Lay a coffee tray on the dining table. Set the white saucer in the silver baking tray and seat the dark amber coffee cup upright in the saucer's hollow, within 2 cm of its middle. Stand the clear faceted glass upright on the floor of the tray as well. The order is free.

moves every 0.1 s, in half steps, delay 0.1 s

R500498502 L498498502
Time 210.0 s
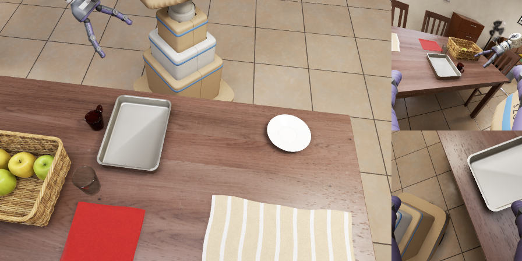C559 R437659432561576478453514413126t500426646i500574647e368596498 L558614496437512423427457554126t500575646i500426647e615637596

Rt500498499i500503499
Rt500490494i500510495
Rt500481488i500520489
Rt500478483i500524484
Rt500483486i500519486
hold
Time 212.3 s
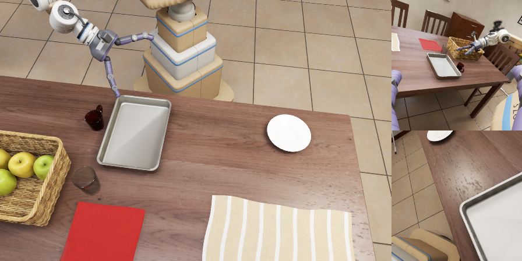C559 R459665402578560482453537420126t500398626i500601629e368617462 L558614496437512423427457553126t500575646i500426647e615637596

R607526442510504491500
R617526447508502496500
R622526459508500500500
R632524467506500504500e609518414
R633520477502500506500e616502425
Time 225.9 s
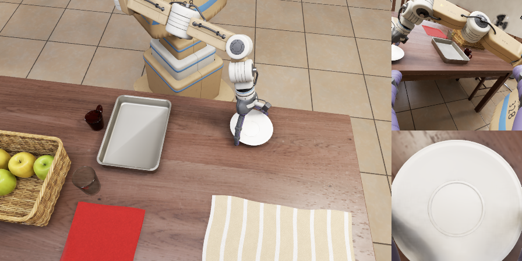C559 R551716384527593474432500427126t500417642i500583642e490649439 L558649496437512424427457554126t500575646i500426647e617675593

Rt500532508i500442508
R494498504t500538509i500438506
Rt500539509i500438506
hold
R494492504t500538509i500440506
R494484504
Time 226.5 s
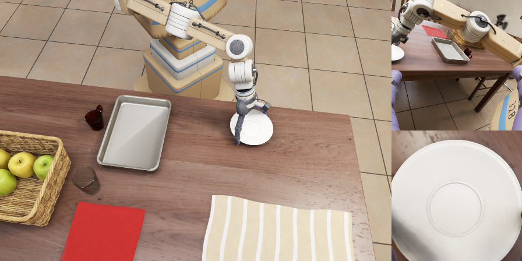C559 R551715384528593475432500427126t500418641i500579643e489649439 L558649496437512424427457554126t500575646i500426647e617675593

R492470502
R488456503 L496496502
R470452504t500543507i500443498
R448446501t500536507i500457501e434444458
R420456500500504500500t500528507i500471503
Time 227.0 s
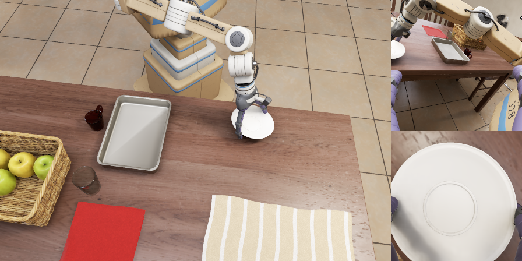C559 R549707384527593474432500427124t500423644i500563647e487643438 L558649496437512424427457554126t500575646i500426647e617675593

R398472502500506500500t500520506i500485503
R390484502502504500500t500510503i500492501
R390496500502504500500t500482496i500529497e392486464
R396502500502504502500e403486479
R434502502502504502500
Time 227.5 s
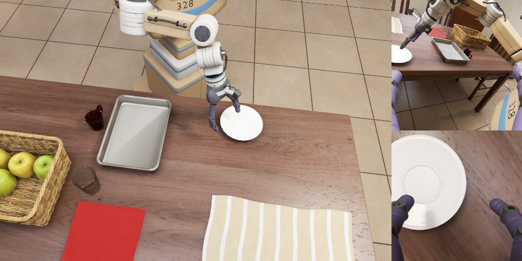C559 R526700383527592473429500429091t500440650i500548650e455632423 L558649496437512424427457554126t500575646i500426647e617675593

R474500503
Rt500499499i500502499
hold
hold
R498492502t500492496i500509496
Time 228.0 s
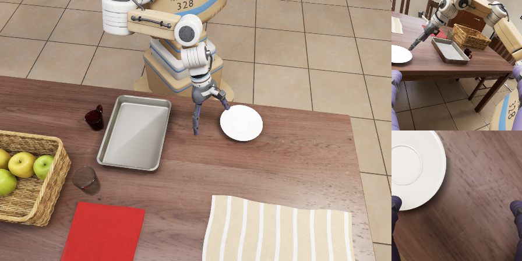C559 R515701383526593473428500431126t500427646i500572647e447631422 L558649496437512424427457554126t500575646i500426647e617675593

R498488502t500480488i500520488
R498486502i500518488
R498486500
Rt500497497
hold
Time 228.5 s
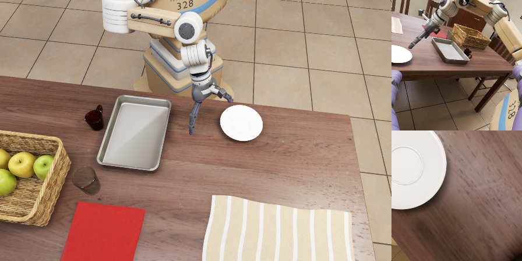C559 R515699383526593473428500431126t500407635i500590636e447630423 L558649496437512424427457554126t500575646i500426647e617675593

hold
hold
R514498507
R535498512502498502500
R555500517
R567502520504496504500
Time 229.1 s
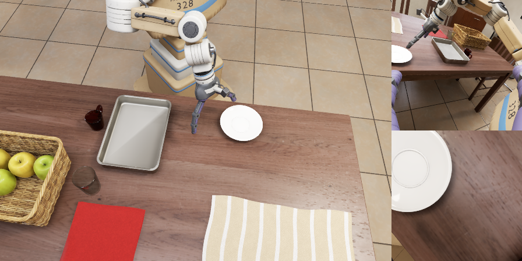C559 R519698384525593474428500431126t500407633i500592634e451630423 L558649496437512423427457553126t500575646i500426647e617675593

R573502522504496504500
R571500520502496504500
R559500519502496502500
R543500514502498502500
R520500507
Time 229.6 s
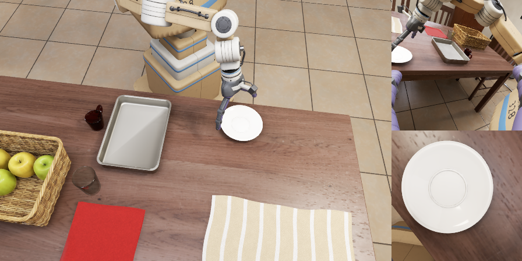C559 R538699389523595478431500428126t500407633i500592634e474632432 L558649496437512423427457554126t500575646i500426647e617675593

hold
hold
hold
hold
hold
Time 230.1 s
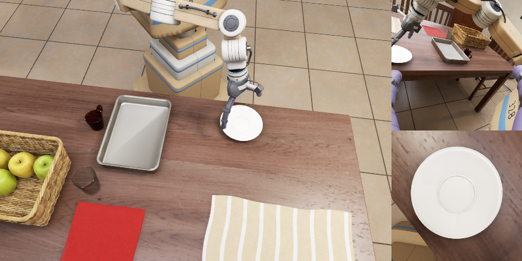C559 R541700390522595478431500428126t500407633i500592634e479633435 L558649496437512424427457554126t500575646i500426647e617675593

hold
R494496502
hold
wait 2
R500532498t500501501i500497502
R504562494t500506504i500489506
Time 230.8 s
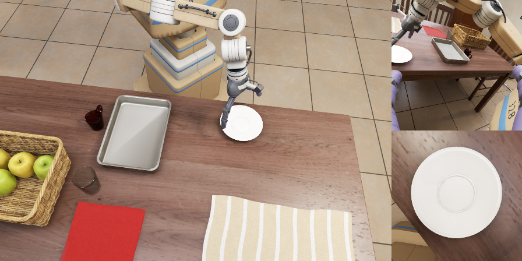C559 R541700390522595478431500428126t500407633i500592634e478633435 L558649496437512424427457554126t500575646i500426647e617675593

R504566494502498498500t500502502i500496503
R504554496t500507504i500489506
R500536500500500500500t500499499i500505497
R498522502i500506497
R496508502
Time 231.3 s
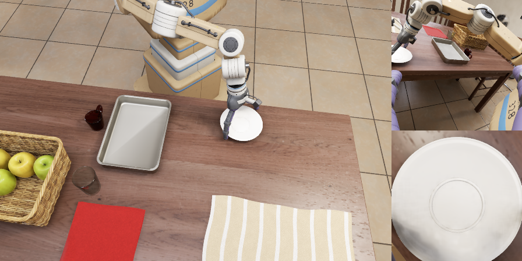C559 R542715389522595479431500428126t500412637i500586638e480641432 L558649496437512424427457554126t500575646i500426647e617675593

hold
Rt500499500
hold
Rt500504504i500493505
Rt500512509i500486509
Rt500513509i500486509
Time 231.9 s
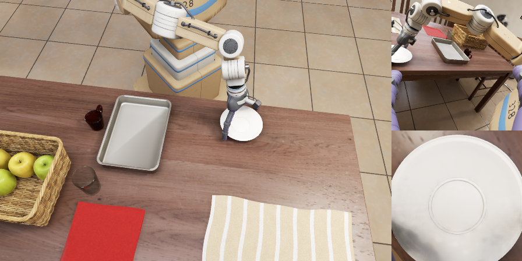C559 R542716389522595479431500428126t500411638i500587639e480642432 L558649496437512424427457554126t500575646i500426647e617675593

Rt500511506i500491505
R496500502t500512504i500479507
Rt500526507i500455509
Rt500538508i500437507
hold
Rt500538508
hold
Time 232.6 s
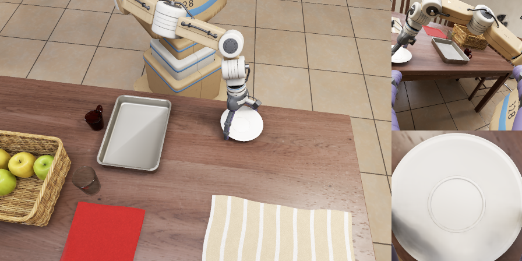C559 R542716389522595479431500428126t500420642i500580642e480642432 L558649496437512424427457554126t500575646i500426647e617675593

hold
R496492500
R496486500
R496478502
R496472502
R496472502
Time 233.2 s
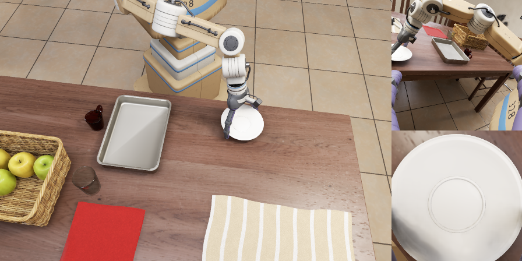C559 R542713389522595479431500428126t500419642i500580642e480641432 L558649496437512424427457554126t500575646i500426647e617675593

R496478502
hold
hold
hold
R496490502
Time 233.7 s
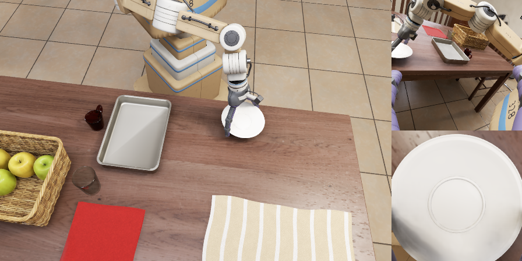C559 R542710388522595479431500428126t500420642i500580642e480639434 L558649496437512424427457554126t500575646i500426647e617675593

R494480502
R486470503
R476464501
R454464499
R430474498500502500500
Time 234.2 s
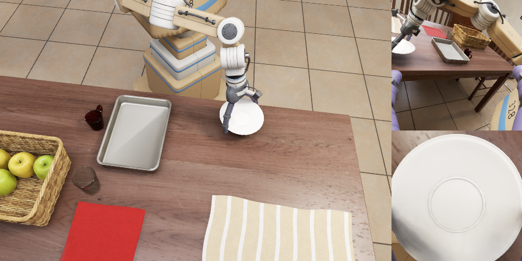C559 R540704388522595479431500428126t500420642i500580642e478635433 L558649496437512424427457554126t500575646i500426647e617675593

R407482493500506500500
R397490494500506500500e398482466
R393496494502506500500e396486474
R391498494502506500500e401492481
R391498494
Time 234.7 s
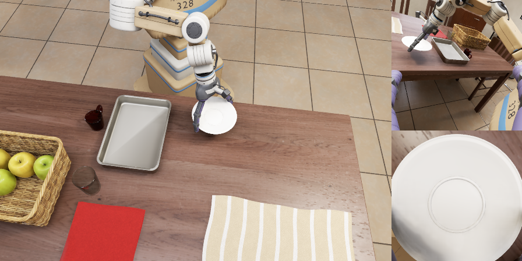C559 R514701386522595477428500431126t500420642i500580642e452629424 L558649496437512424427457554126t500575646i500426647e617675593

R392498494500504502500
R392498494500506502500
R392496494502506500500
R395496494502504500500e417510513
R395498492500504502500e421508518
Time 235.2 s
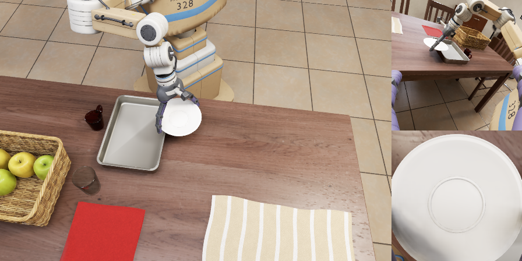C559 R485701384521595477425501434126t500420642i500580642e424631423 L558649496437512424427457554126t500575646i500426647e617675593

R393498492500506502500e425514520
R399496494500506502500e431522520
R414496495500504500500e443524519
R432496498500504500500
R450496499
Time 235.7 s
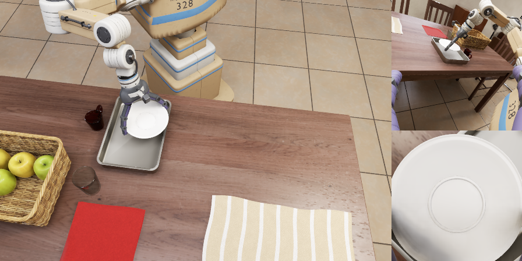C559 R460701382520595476422501437126t500420642i500580642e403636429 L558649496437512424427457554126t500575646i500426647e617675593

R466496500500502502500
R482496501
hold
hold
hold
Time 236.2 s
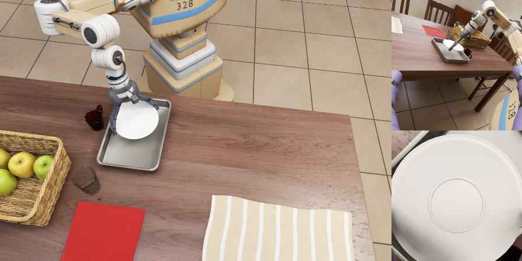C559 R452701381520595476421501438126t500420642i500580642e398639431 L558649496437512424427457554126t500575646i500426647e617675593

hold
hold
R502494502
hold
R502494502
hold
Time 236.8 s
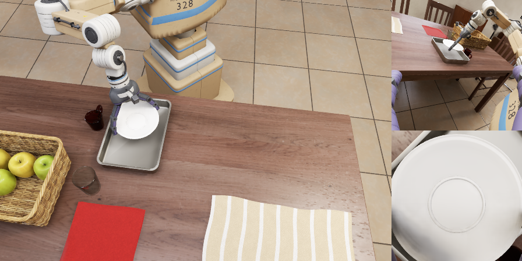C559 R453701381519595476421500438126t500420642i500580642e398639430 L558649496437512424427457554126t500575646i500426647e617675593

hold
R498518504
R498540504
R498548504
R498542504
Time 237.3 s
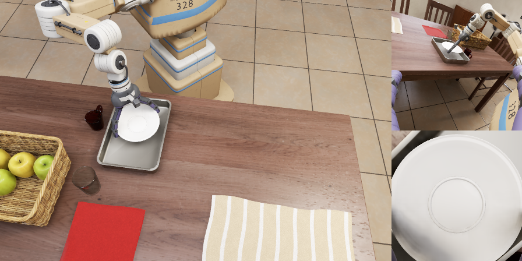C559 R453706381519595476421500438126t500420642i500580642e397641430 L558649496437512424427457553126t500575646i500426647e617675593

R498530504
R498520502
R500512502
R500504502
hold
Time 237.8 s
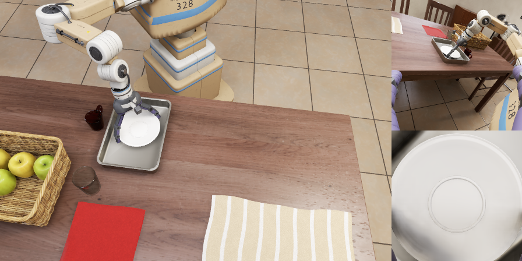C559 R452715382519595476421500438126t500420642i500580642e396645430 L558649496437512424427457554126t500575646i500426647e617675593

R500498502
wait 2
Rt500519506i500471508
Rt500499500i500500501
Rt500498500i500502499
Rt500497499i500503498
Rt500489491i500509493
Rt500487490i500515490
Rt500493494i500510493
Rt500501500i500501499
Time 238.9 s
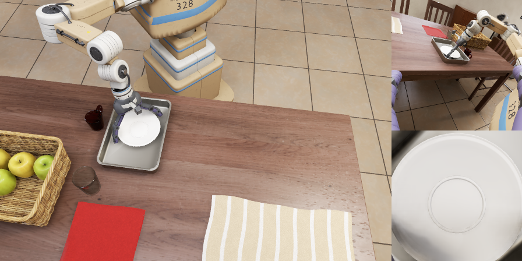C559 R453715382519595476421500438126t500407634i500591636e396645430 L558649496437512424427457554126t500575646i500426647e617675593

Rt500503502i500496502
Rt500502502i500497502
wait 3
R500494502 L500494502
R500482502e504494496 L498482504e500490496
R500466502e504488494 L498468504e498474496
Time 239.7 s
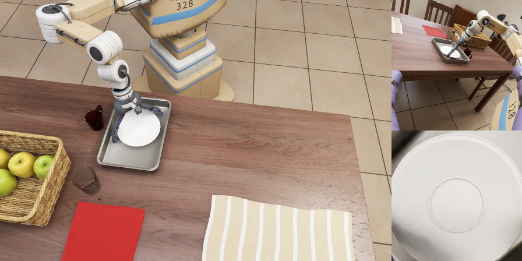C559 R453715382519595476421500438126t500408635i500591635e396645430 L558649496437512423427457554126t500575646i500426647e617675592

R498454502e504478496 L498456504e498462496
R498448502e506474496 L498448502e499460490
R498448502e508470496 L500448502e499458490
R500454502e506468496 L500454502e498460496
R500456504e506466498 L500456502e498460498
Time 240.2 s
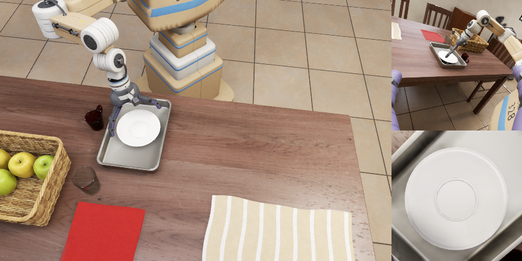C559 R452703381520595476421500438126t500408635i500591635e397639429 L558637496437512424427457554126t500575646i500426647e617665591

R500458504e504464498 L500458502e498462498
R500456502e504460500 L498458504e498462496
R500458500e504460500 L500460504e498464498
R500462502e504464498 L500462502e498466498
R500462502e504462498 L500460502e498464498
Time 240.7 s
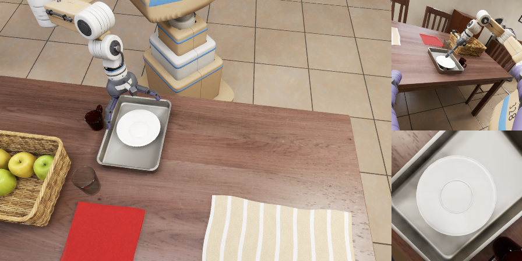C559 R453692382520595476421500438126t500408635i500591635e397629429 L558627496437512424427457554126t500575646i500426647e616654591

R500462502e504460500 L500462502e496464500
R498474502e504466500 L500474502e496470504
L500490502
hold
hold
